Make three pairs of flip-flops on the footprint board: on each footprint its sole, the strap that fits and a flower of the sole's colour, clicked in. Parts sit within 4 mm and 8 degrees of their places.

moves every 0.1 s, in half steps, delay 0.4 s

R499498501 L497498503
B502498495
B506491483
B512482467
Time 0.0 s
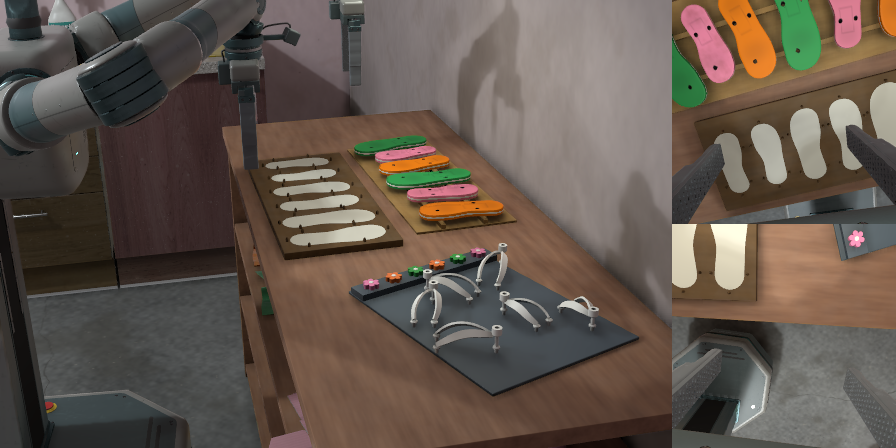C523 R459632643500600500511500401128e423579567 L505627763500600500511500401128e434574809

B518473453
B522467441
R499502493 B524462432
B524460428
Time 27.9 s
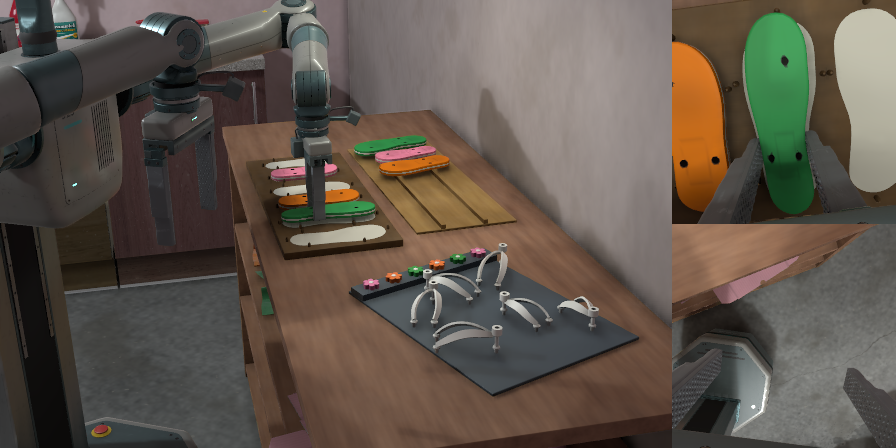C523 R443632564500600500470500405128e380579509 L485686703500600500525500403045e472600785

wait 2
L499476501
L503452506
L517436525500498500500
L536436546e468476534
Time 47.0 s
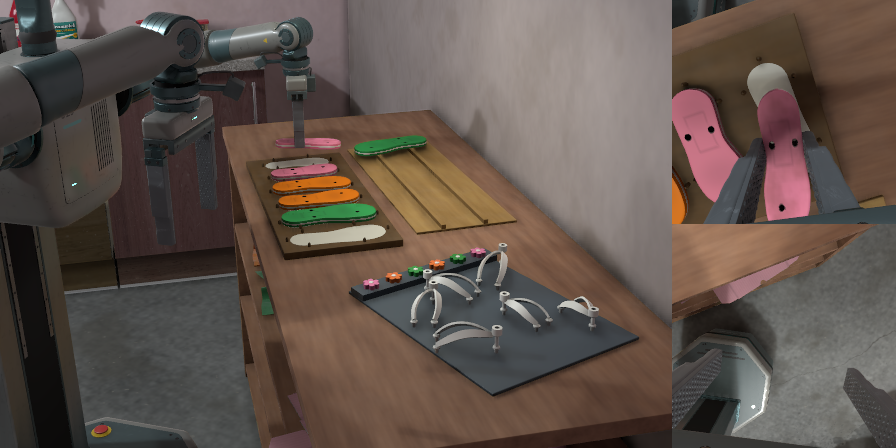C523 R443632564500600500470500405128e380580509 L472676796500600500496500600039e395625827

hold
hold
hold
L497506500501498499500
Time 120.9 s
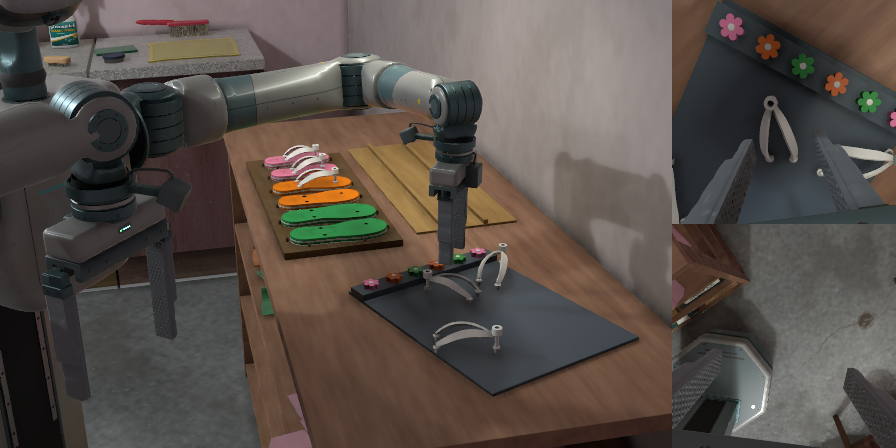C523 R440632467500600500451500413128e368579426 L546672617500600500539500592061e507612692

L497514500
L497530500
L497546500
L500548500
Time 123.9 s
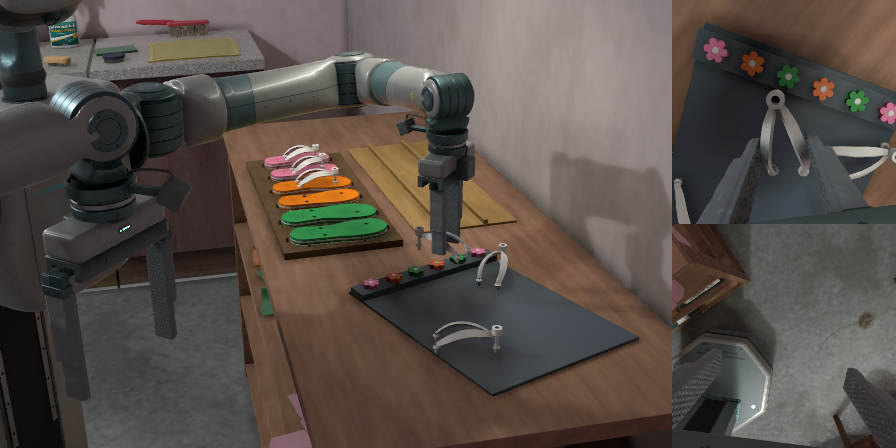C523 R440632467500600500451500413128e368579426 L542668624500600500556500583046e504612697

L429498625501578501500
L429498625501578501500
L431496626500576500500e373498574
L431496626500576500500e369502566
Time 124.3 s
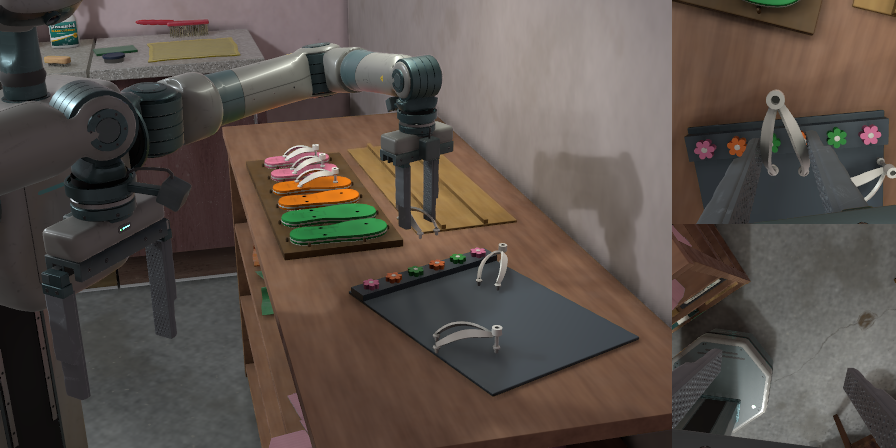C523 R440632468500600500451500413128e368579426 L532666642500600500583500556046e488611714

L431498626500576500500e368508556
L431498624501578501500
L431500626501578501500
L431498626503578500500
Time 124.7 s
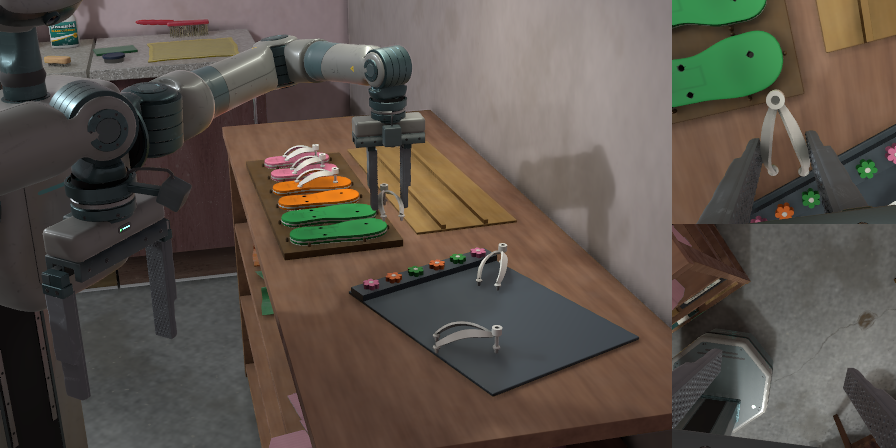C523 R440632468500600500451500413128e368579426 L521666663500600500599500514046e467609728

L431498626503578500500e370508525
L429498625501578499500e373512514
L431500624501578501500e378498507
L432506622501576501500e387480502
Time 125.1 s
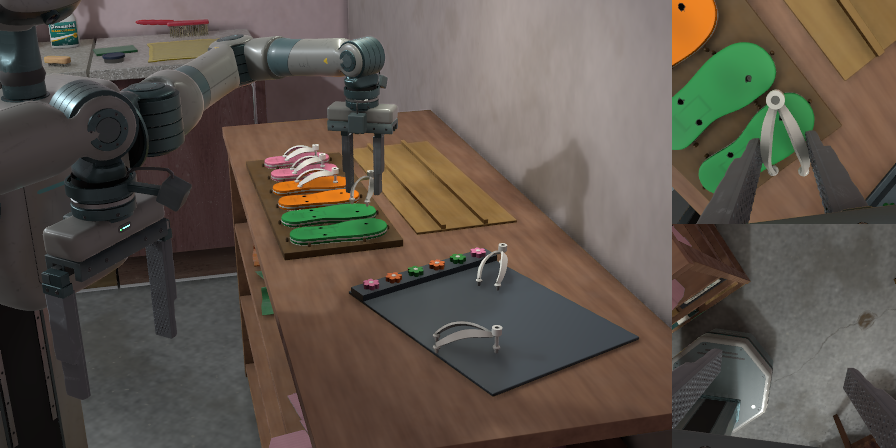C523 R440632468500600500451500413128e368579426 L508666687500600499593500464046e443610737

L435514620503572500500
L443528602501560499500
L454542581501546499500
L470548551501528501500
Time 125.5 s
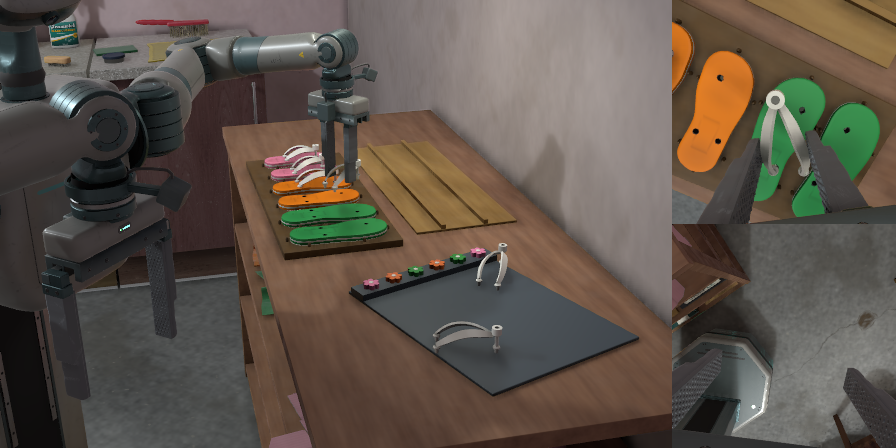C523 R440632468500600500451500413128e368579426 L498666706500600499572499431046e420611740

L484546527
L494530511e493512501
L497516503
hold
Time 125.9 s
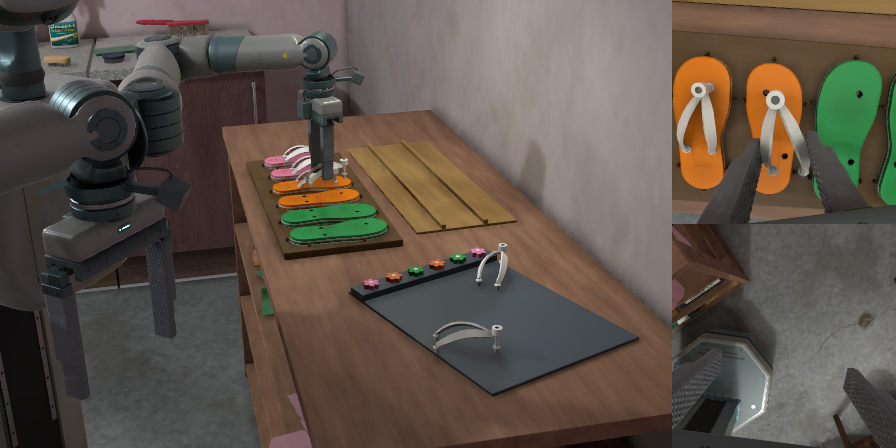C523 R440632468500600500451500413128e368579426 L487672725500600500541499409046e404610739

hold
hold
hold
L496508501
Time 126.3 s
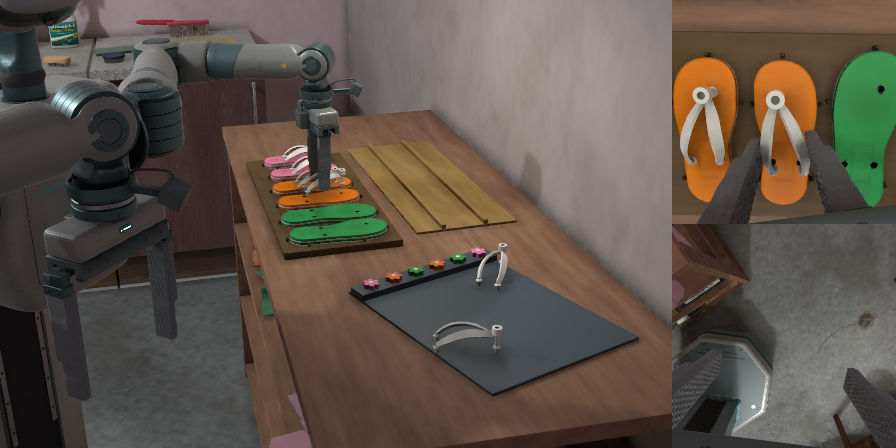C523 R441632468500600500451500413128e368579426 L486677727499600500537500407046e402611739

L494518503499502499500
L494522503
L497522503
L497524503
L499526501
L497528500
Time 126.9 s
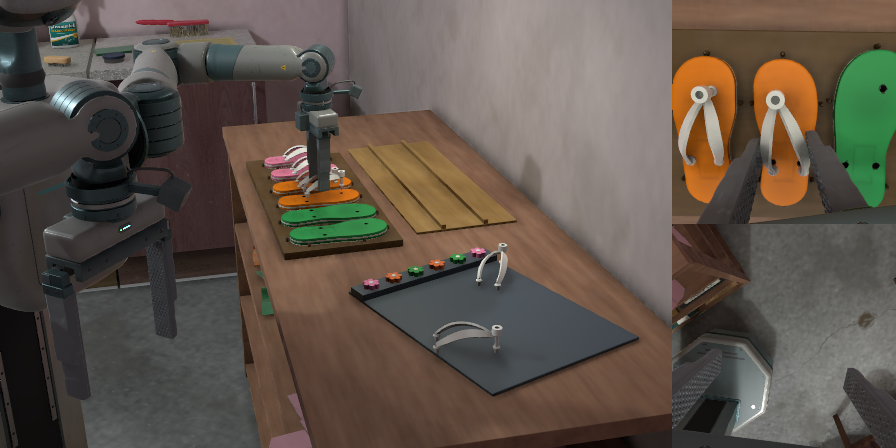C523 R440632468500600500451500413128e368579426 L486678727499600500537500407046e402612739

Re500498500 L497532500e500514500
L497532500500500500500e497514500
Le497514500
hold
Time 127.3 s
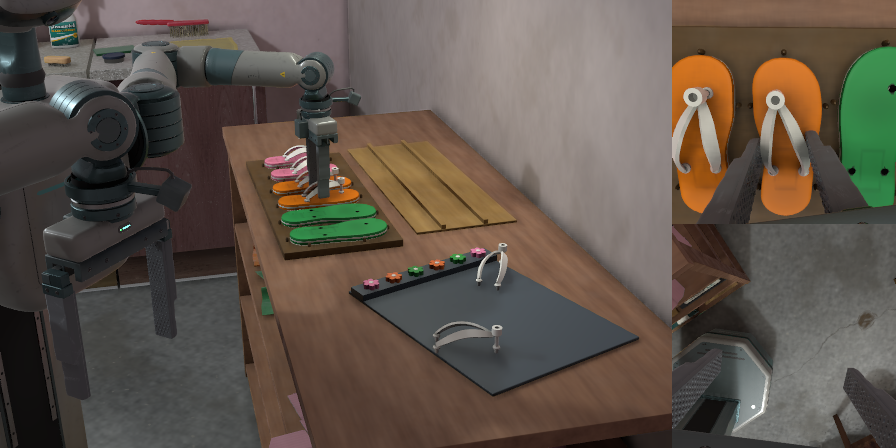C523 R440632468500600500451500413128e368579426 L485682728500600500537500407046e401612739

hold
hold
hold
L497514500
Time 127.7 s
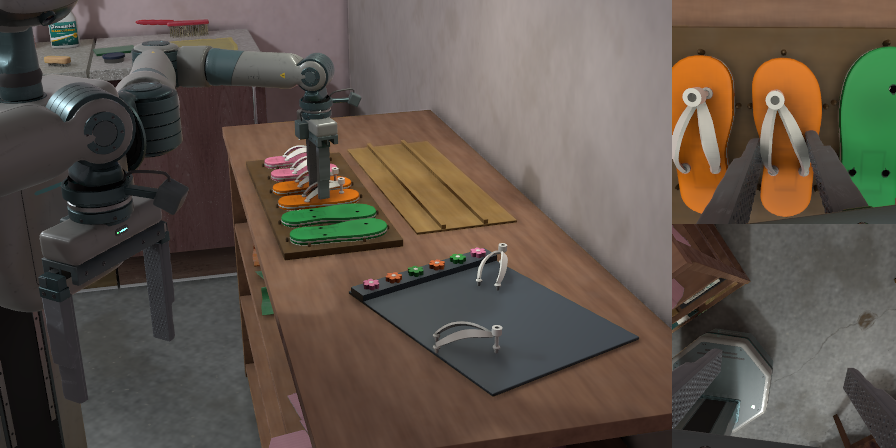C523 R440632467500600500451500413128e368579426 L486683728500600501537501407046e402613739

L497502500499500499514
L497500500
hold
hold
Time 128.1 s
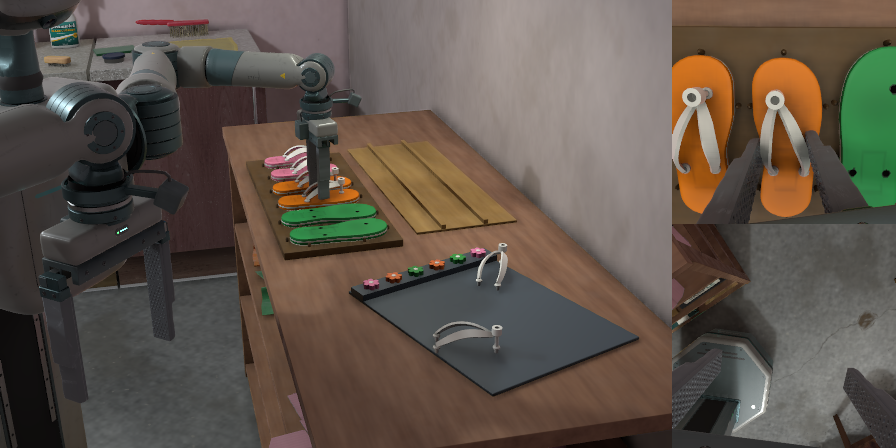C523 R440632467500600500451500413128e368580426 L486683728500600501537501407046e402613739

hold
hold
hold
hold
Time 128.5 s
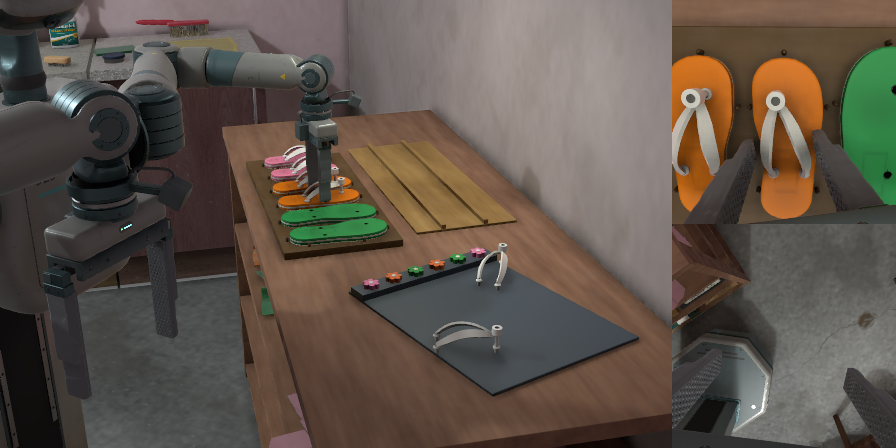C523 R441632468500600500451500413128e368580426 L486683728500600501537501407060e401613739

L497474500
L497452497e504490499
L504436486e508488500
L510438467
L522450435499504501500
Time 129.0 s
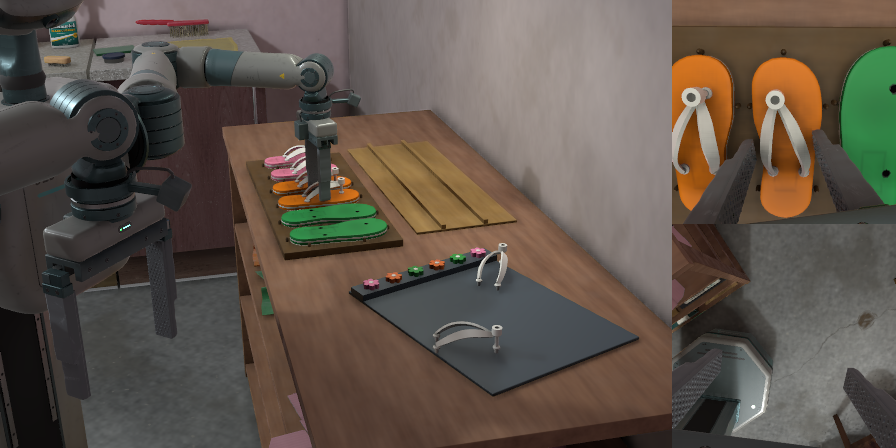C523 R440632468500600500451500413128e368580426 L485683728500600500537500407060e401613739

L532464404499510501500
L541478380499514501500e583492506
L546488371500516500505e598500504
L544494367500516500500e608502500
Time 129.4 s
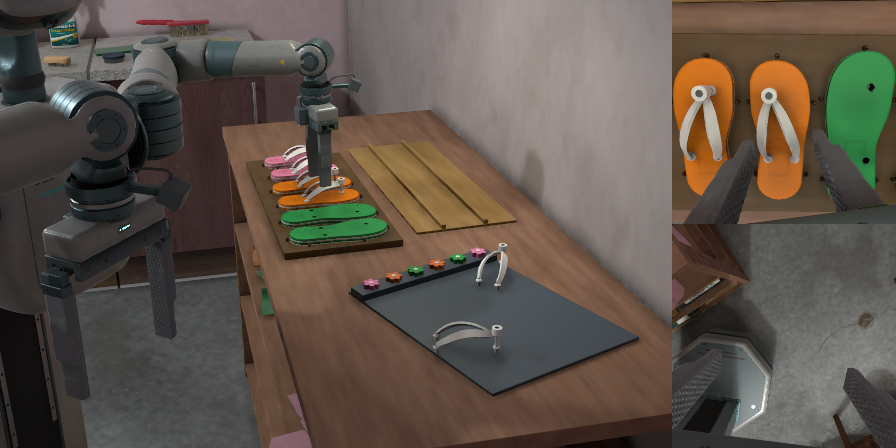C523 R440632468500600500451500413128e368580426 L487673725500600501537500407060e402611739

L544496367499516499500e619504493
L544498367499516499500
L544498367499516499500
L546500365497516500500
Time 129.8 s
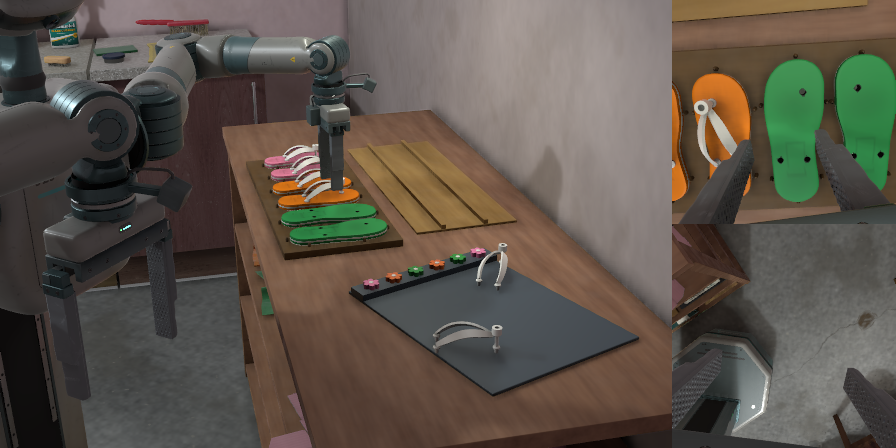C523 R441632468500600500451500413128e368580426 L494670705500600501529501404065e415609740

L546500365499516501500
L546500365499516501500
L544498367500516500500
L544498367499516499500
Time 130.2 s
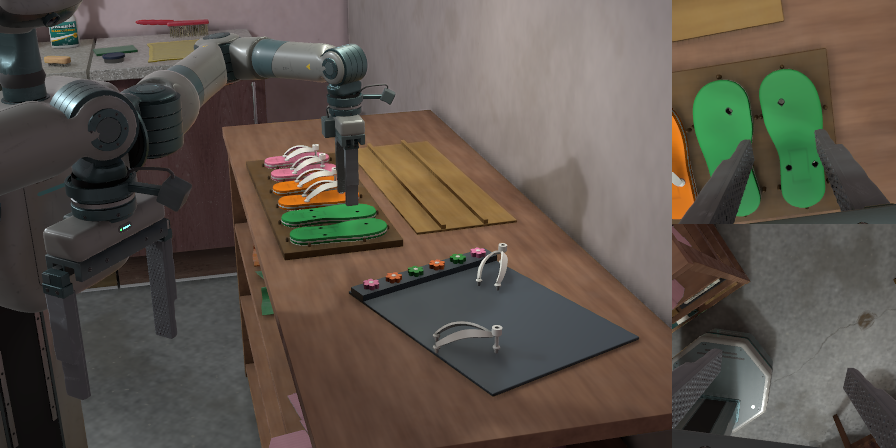C523 R440632468500600500451500413128e368579426 L501669686500600501522501402065e435609739

L546498368499516499500
L546498368499516499500
L544498367499518499500
L546498365499518499500
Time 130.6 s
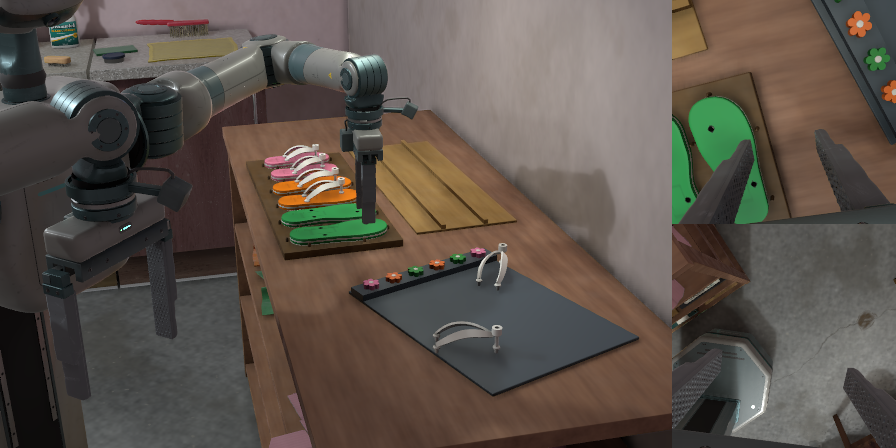C523 R441632468500600500451500413128e368579426 L511670660500600501511501401065e460609731

L546498365499516499500
L544498367499516499500e607506386
L544498367499516499500e597500381
L546496368499516499500
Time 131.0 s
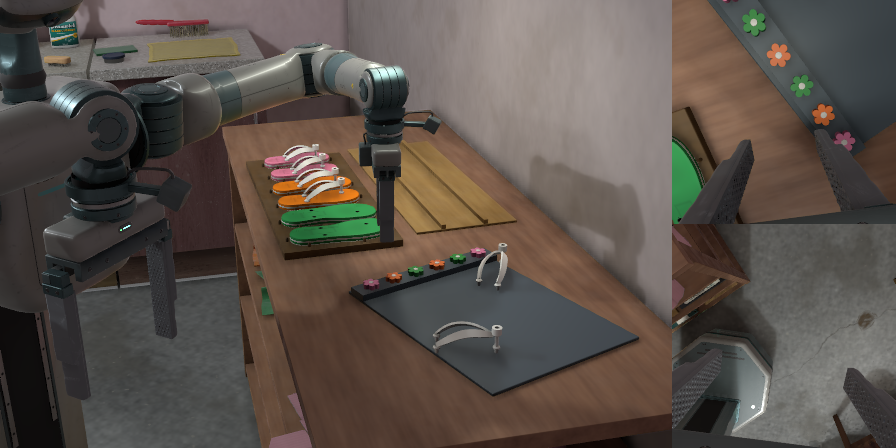C523 R440632468500600500451500413128e368579426 L519670638500600501501501400065e484611717

L546496368499516499500
L546498368499516499500
L546498368499516499500
L544500369499516499500
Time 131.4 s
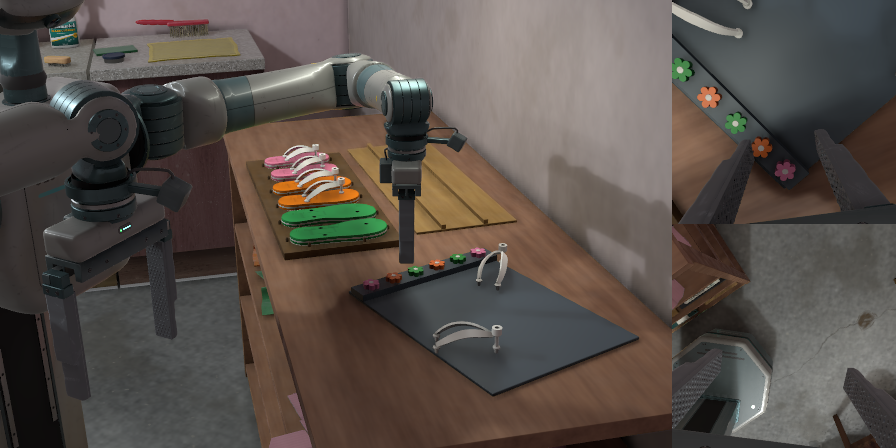C523 R440632468500600500451500413128e368580426 L527670615500600500492500400065e502613699

L543502374499516499500
L539508387499512499500
L534514406499508499500
L524520433499504499500
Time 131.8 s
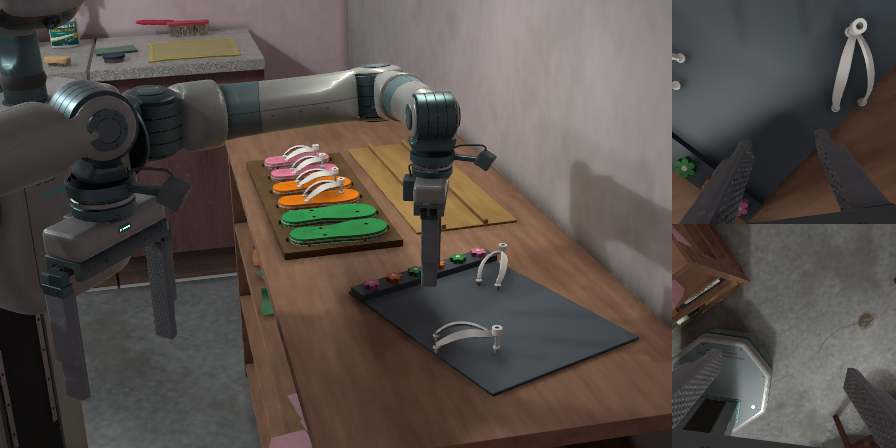C523 R440632468500600500451500413128e368580426 L534670596500600501484501401065e515613677

L514526458
L505520482
hold
hold
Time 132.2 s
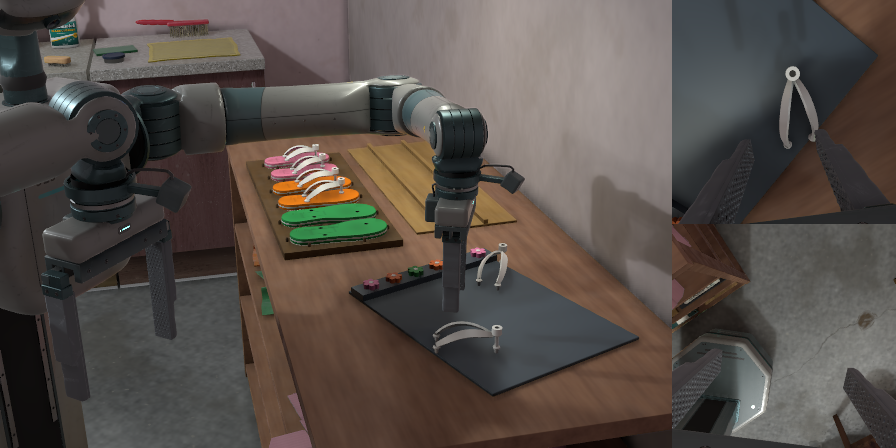C523 R440632467500600500451500413128e368580426 L542671576500600501476501403065e522614658

hold
hold
hold
L500498503
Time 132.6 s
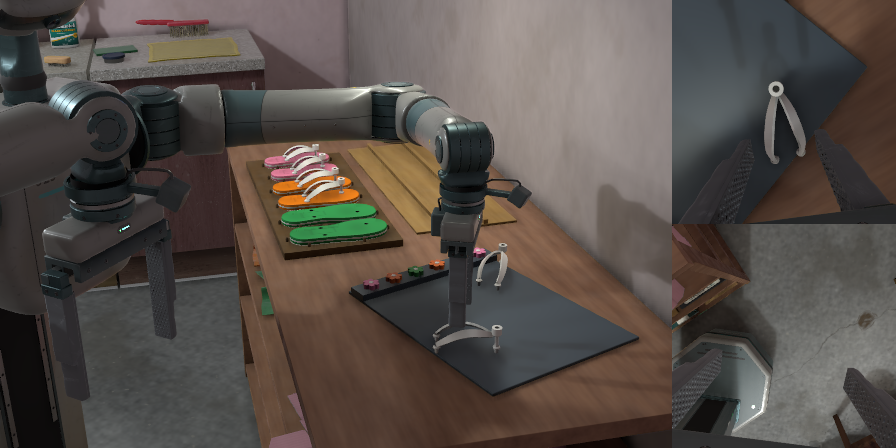C523 R440632467500600500451500413128e367580426 L544674570500600500475500403065e523616652

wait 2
L499514501
L499530501
L499546501
L500550500e500518494
L499546501
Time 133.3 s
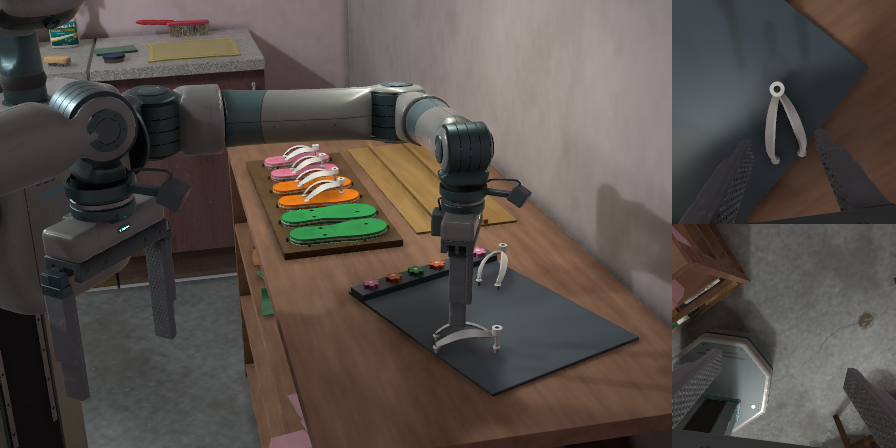C523 R440632467500600500451500413128e367580426 L544675570500600500475500403065e523616653

L499536501
L499520501
L499508501
hold
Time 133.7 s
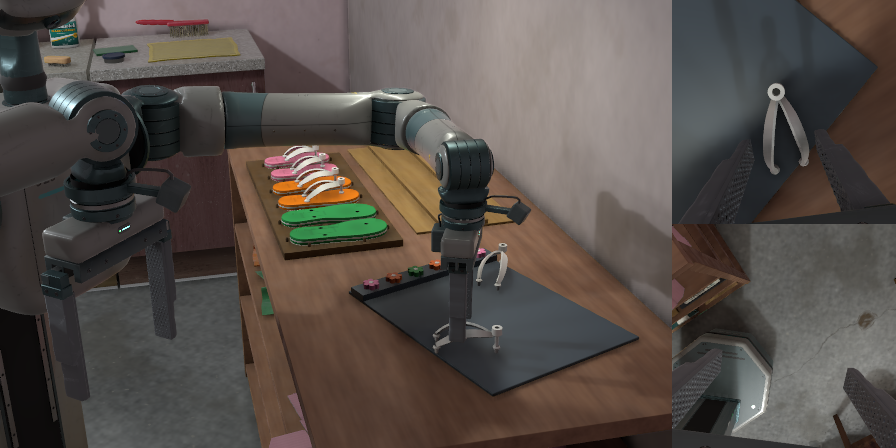C523 R440632467500600500451500413128e367580426 L544682570500600500475500403065e523619653

L499500501500500500460
L499498501500500500460
L499498501500500500460
L499498501500500500490
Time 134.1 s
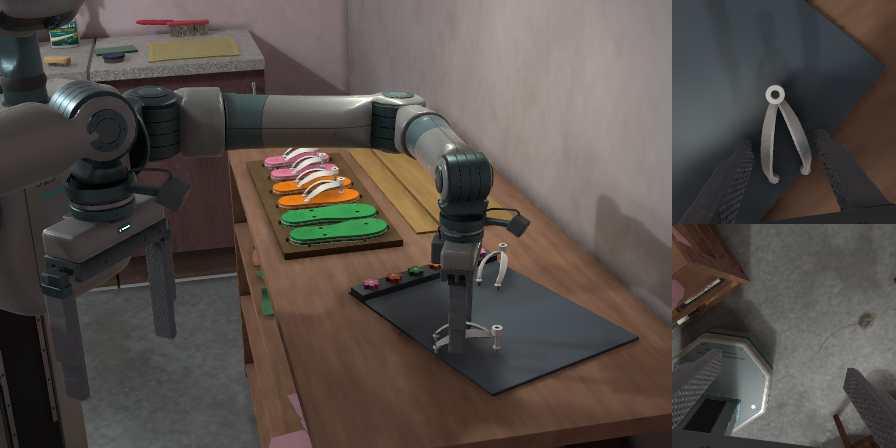C523 R440632467500600500451500413128e367580426 L544686570500600500475500403065e523621653

L499498501500500500490
L499498501500500500490
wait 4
L499474501
L499446501
L494418511
L487408528
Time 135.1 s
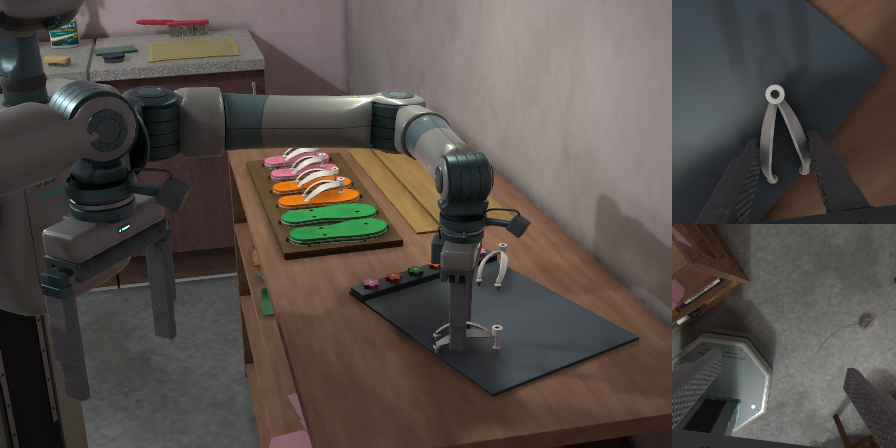C523 R440632467500600500451500413128e367580426 L544686570500600500475500403048e523621653

L475416560500496500500
L465432590500494500500
L457456617500492500500
L450476630500492503500
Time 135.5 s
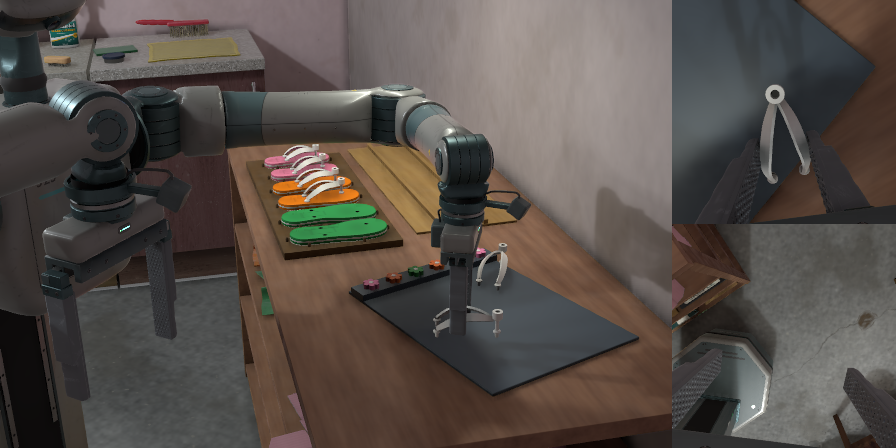C523 R440632467500600500451500413128e367580426 L544677571500600500475500403048e523618653

L447490636500490503500
L445496637501490501500
L445498637501490501500e432496625
L444498636501490501500e424494622
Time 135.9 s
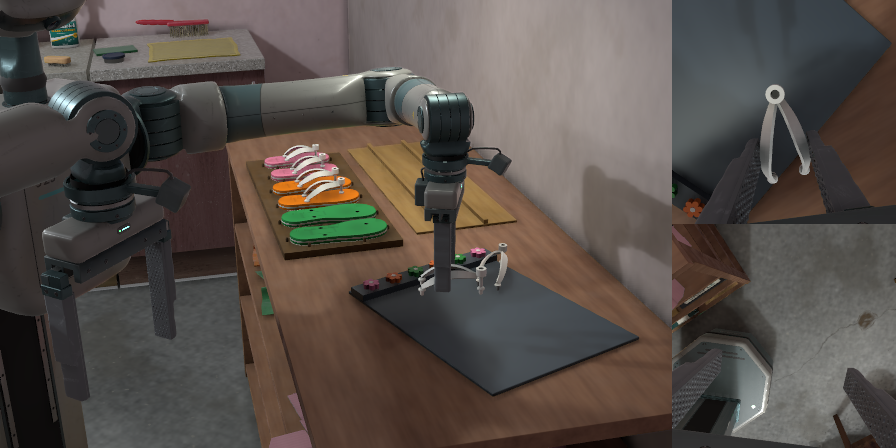C523 R440632467500600500451500413128e367580426 L538667586501600500479500402048e520612666

L444498636501490501500e415494621
L444500636501490501500
L447500636501492501500
L447500636501492501500
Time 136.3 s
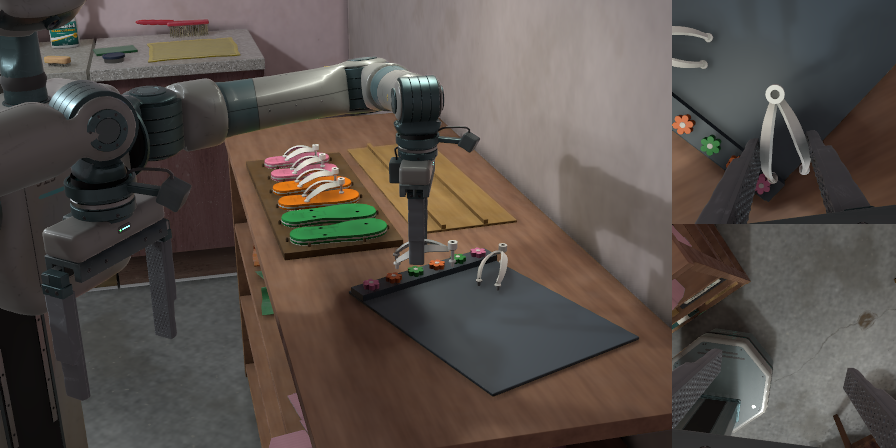C523 R440632468500600500451500413128e367580426 L529666609501600499484500401048e510612688

L447498636501490501500
L446498634501490501500
L446498634501490501500
L446498634501490501500e361494579
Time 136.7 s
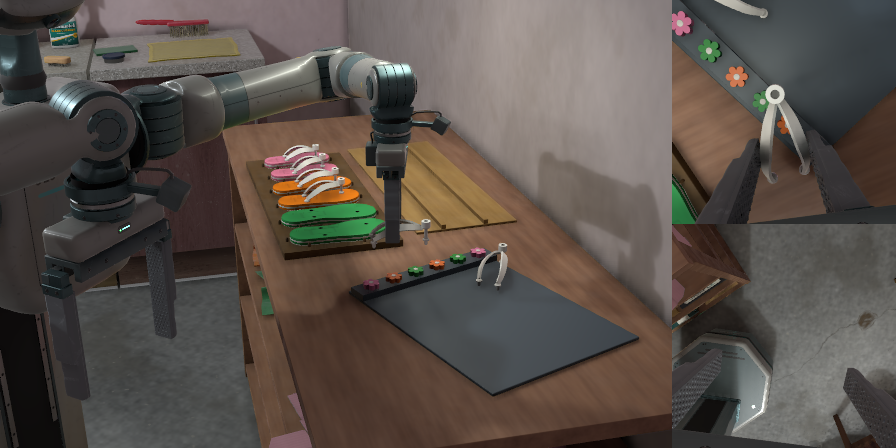C523 R440632468500600500451500413128e368580426 L521666629501600500489500401048e494611708

L446498634500490500500e354498568
L446498634500490500500e354504558
L444498636501492499500
L446500634503492500500
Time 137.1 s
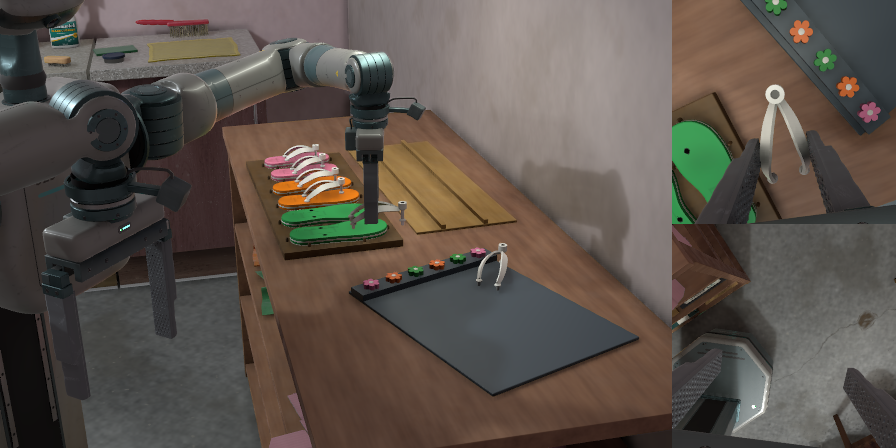C523 R440632468500600500451500413128e368580426 L511666654500600500495500400048e472610725

L447506633503490500500
L450514628501490501500
Re504500502 L457528611e389506511
L464542589501494499500e415508504
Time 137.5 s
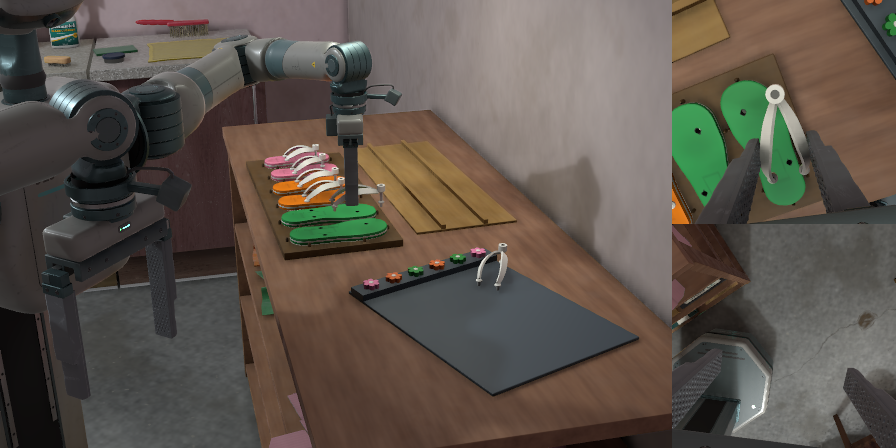C523 R440632468500600500451500413128e368579426 L502666677500600499501499400048e446610736

L476550557e448514501
L487546530
L494530511
hold
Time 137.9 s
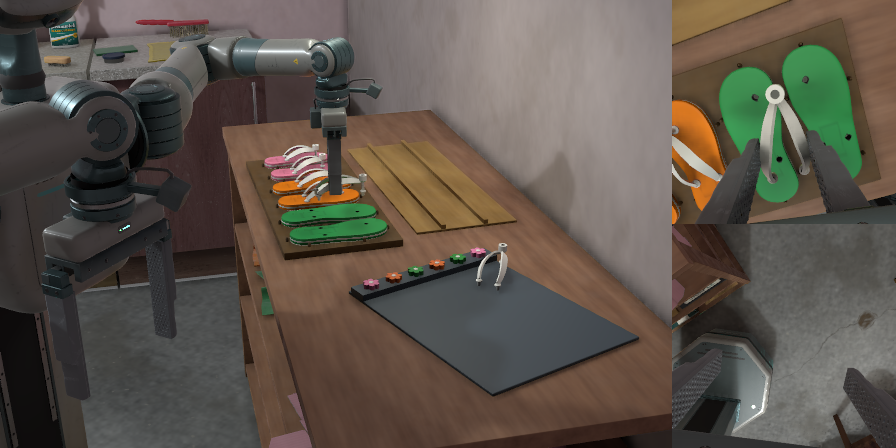C523 R440632468500600500451500413128e368580426 L495668696500600499505499400048e423610740

hold
hold
hold
hold
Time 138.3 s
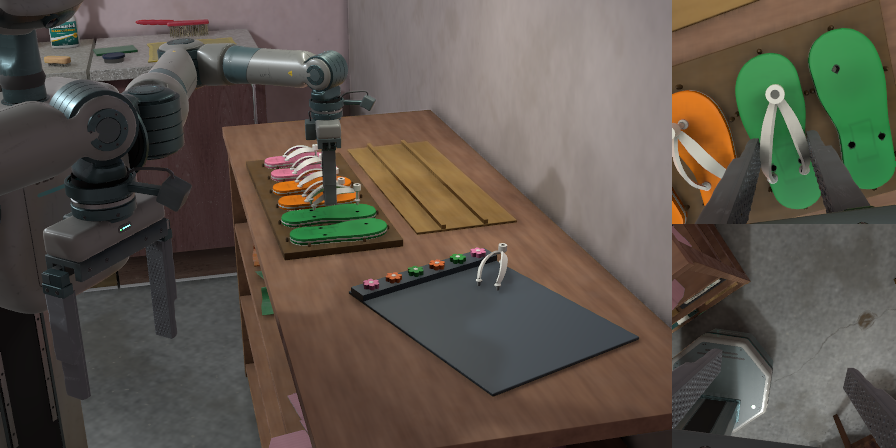C523 R440632468500600500451500413128e368580426 L492677703500600500507500400048e415612740

L499498499
L497498497
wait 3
L499508501
L500518503
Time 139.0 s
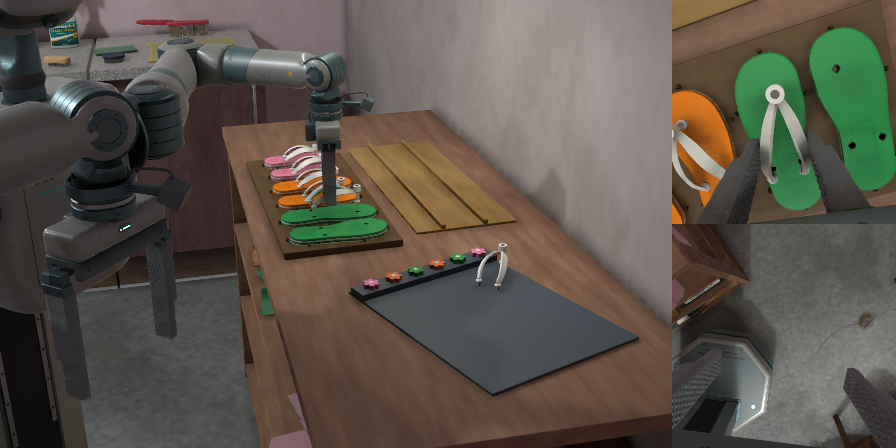C523 R440632468500600500451500413128e368580426 L492677703500600500507500400048e415612740

L500524503
L499524501500498500500
L499524501
L497526500
L500526500
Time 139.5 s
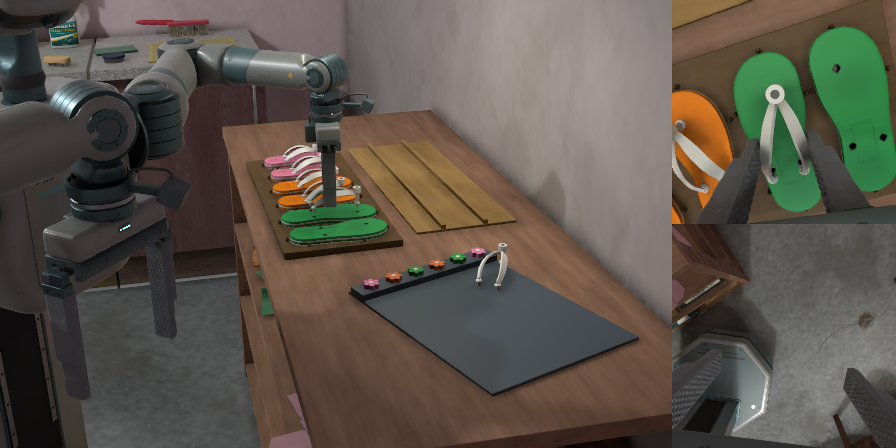C523 R440632468500600500451500413128e368580426 L492678703500600500507500400048e415612740

L497532500
L499534501
hold
hold
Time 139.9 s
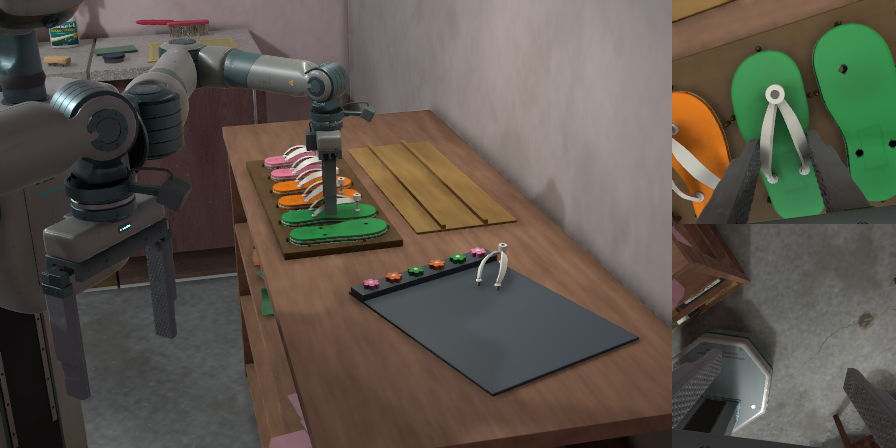C523 R440632468500600500451500413128e368579426 L492682703500600500508500400048e415612740

L500530500
hold
hold
L500514500e493510501
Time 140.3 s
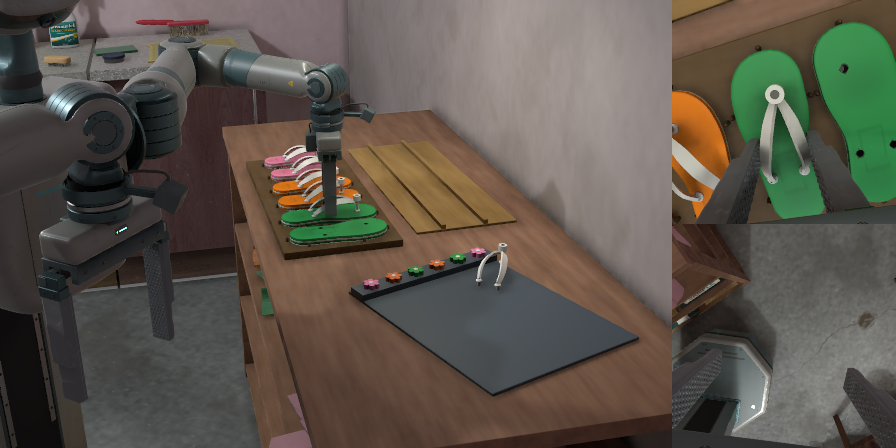C523 R440632467500600500451500413128e368580426 L492683703500600501508501400048e416611740

L500502500499500499515e493508501
L500498500e493506501
Le497502500
hold
hold
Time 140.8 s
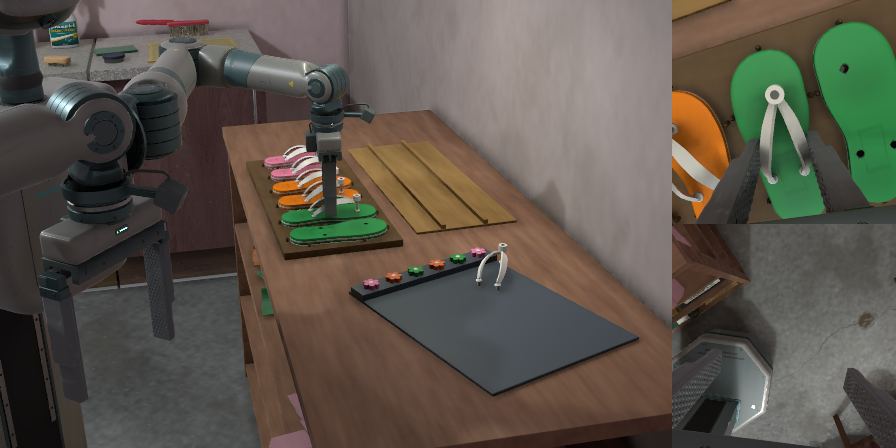C523 R440632467500600500451500413128e368580426 L492683703500600501508501400048e416612740

hold
hold
hold
L497476500
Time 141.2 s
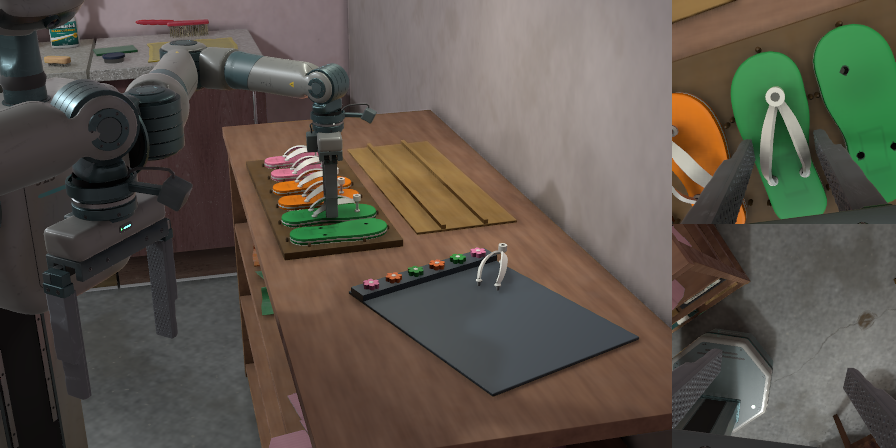C523 R440632468500600500451500413128e368580426 L492683703500600500508500400063e416613740

L499454499
L508438491
L520440477500496500500e535496501
L545450454500486500500e575498497
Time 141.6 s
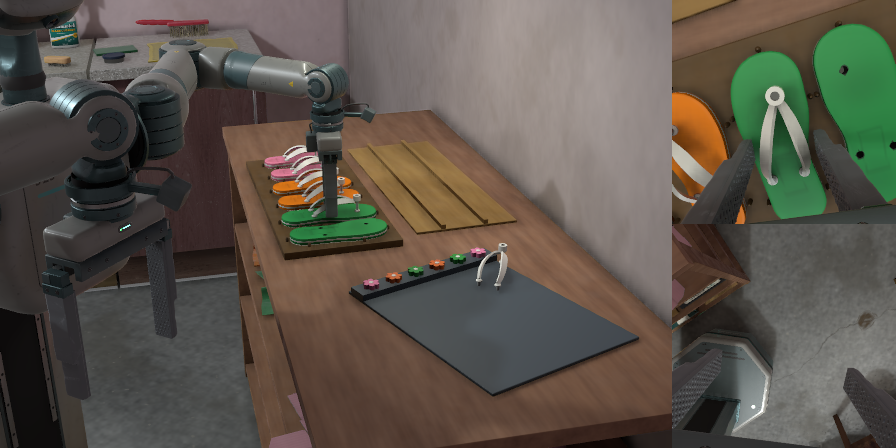C523 R440632468500600500451500413128e368580426 L492683703500600500508500400063e415612740

L568464432499474501500e612500491
L586478416500464500500
L593488406500460500503
L593494403500458500500
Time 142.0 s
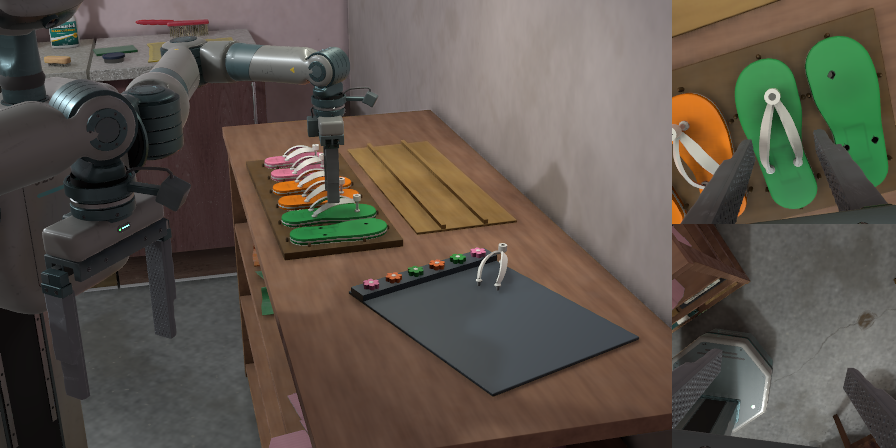C523 R440632468500600500451500413128e368580426 L493674702500600500508500400063e417611740

L595496402500456500500
L595498402499456499500
L595498402499456499500
L595498402499456499500
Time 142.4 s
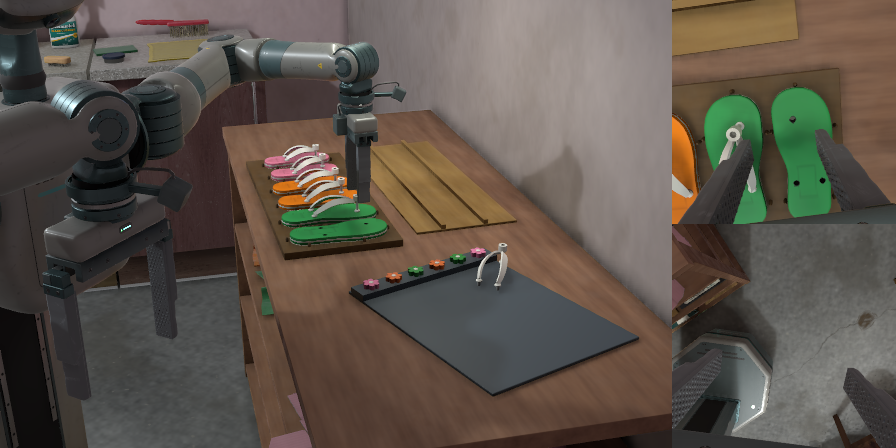C523 R441632468500600500451500413128e368580426 L509670688500600500529500404066e437610738

L595498402500456497500
L596498403500456497500
L596498403500456497500
Re503502500 L596498403499456499500e608506411
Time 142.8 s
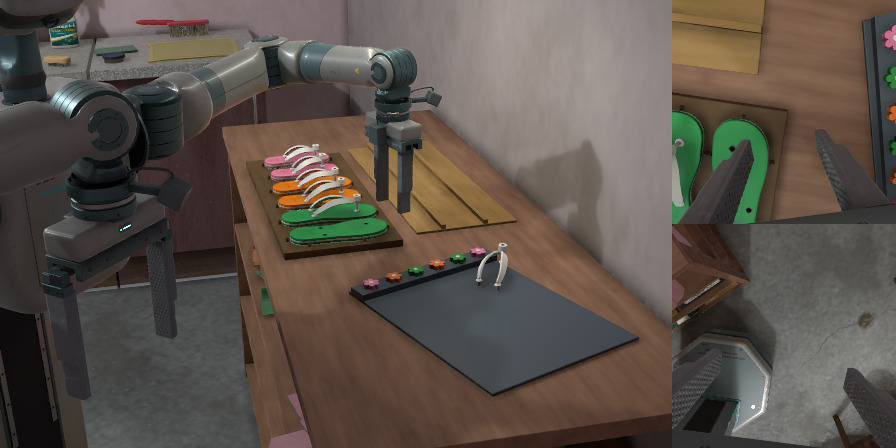C523 R441632468500600500451500413128e368579426 L525669671499600500552500415066e461610731

L593498403500456500500e603502408
L593498406500458497500
L589502410500460497500
L578508419500466497500
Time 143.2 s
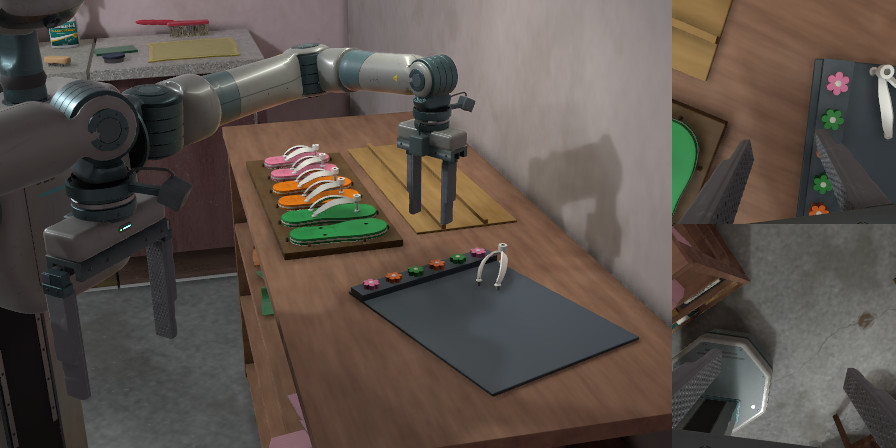C523 R440632468500600500451500413128e368579426 L542670655500600500573500431066e482612719

L566512433500474497500
L547520453
L529524472
L512520487
